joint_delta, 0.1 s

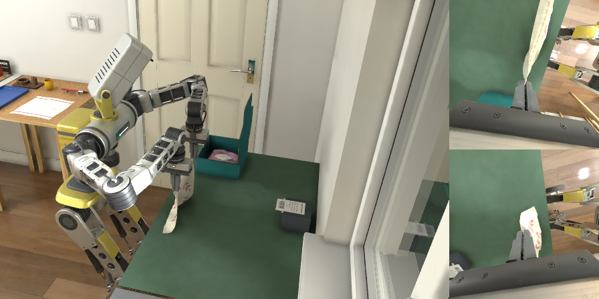R joints 96 40 -80 117 -79 100 -12, 365 -126 218, 0 0 -100, -100 0 0, 2. L joints 105 37 -90 116 105 -93 -10, 364 104 218, 0 0 -100, -100 -1 0, 2. Torso joints 370. Base. Camera 783 -1314 1124, -17 84 -51, 97 23 5

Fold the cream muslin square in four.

R484491488465469489469498 L479491488462473508468498 B500500500
